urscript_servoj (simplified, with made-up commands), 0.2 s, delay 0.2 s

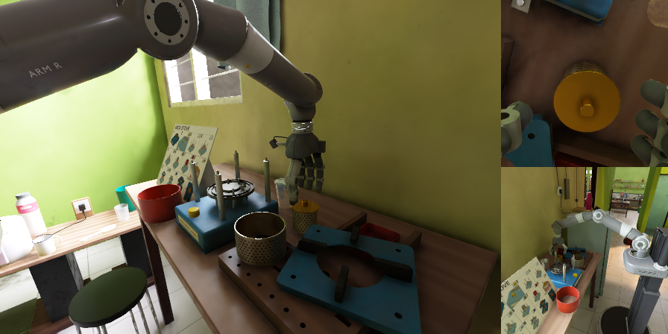R joints 18 62 23 54 -44 80 -31, 784 -103 131, 0 0 -100, 99 17 0, 99, tips 0 -63 176, 30 60 178, 0 60 178, -30 61 178. Torso joints 925. Base. Camera 233 -449 400, 67 69 -28, 70 -71 -7
servoj([0.3216, 1.0900, 0.4007, 0.9354, -0.7746, 1.3901, -0.5412])
rq_move(89)
set_thumb([0.000, -0.063, 0.176])
set_index([0.030, 0.060, 0.178])
set_middle([0.000, 0.060, 0.178])
set_ring([-0.030, 0.061, 0.178])
set_torso([0.925])
set_base([0.000, 0.000, 0.0000])

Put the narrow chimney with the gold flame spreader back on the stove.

servoj([0.3183, 1.1589, 0.3896, 0.8945, -0.7693, 1.3528, -0.5408])
rq_move(88)
set_thumb([0.000, -0.062, 0.175])
set_middle([0.000, 0.061, 0.178])
set_base([0.000, 0.000, -0.0003])
